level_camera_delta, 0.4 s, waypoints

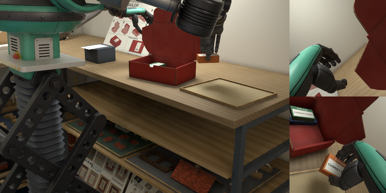R 227 266 1252, 1 100 0, -3 0 100, 43, tips 15 18 124, 21 76 125, 4 76 125, -12 76 122, -28 73 109. L 10 212 1601, 46 86 21, -79 51 -36, 43, tips 15 -18 125, 21 -76 125, 4 -76 125, -13 -77 122, -28 -79 109. Base. Camera 1205, 0 32 95, 100 1 0

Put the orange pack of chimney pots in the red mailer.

R427493547500435501485t500524494i499487498m501492498r500496499l500500500 L500500500500500500501t500500500i500500500m500500500r500500500l500500500 B500500500
